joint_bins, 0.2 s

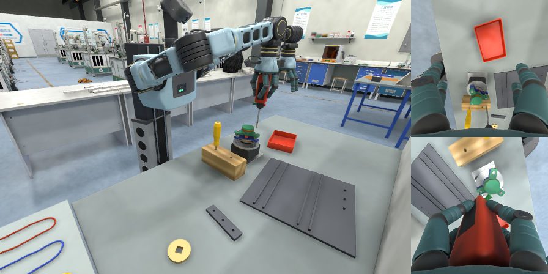R joints 111 15 -87 74 -72 103 107, 490 -29 308, -1 1 -100, -70 71 1, 16, tips 19 -15 130, 19 17 130, -19 19 131, -19 -18 131. L joints 129 32 -121 75 -57 92 15, 536 206 301, 0 0 -100, 94 -34 0, 112, tips 19 66 131, 19 -66 131, -19 -66 131, -19 66 131. Torso joints 668. Base. Camera 612 -778 476, -39 81 -44, 90 44 2

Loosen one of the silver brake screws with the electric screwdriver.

128 124 128 123 128 128 133 3 128 128 128 128 128 128 128 128 128 128 128 128 128 128 128 128 128 128 128 255 128 128 128 128 128 128 128 128 128 128 128 128 128 128 128 128
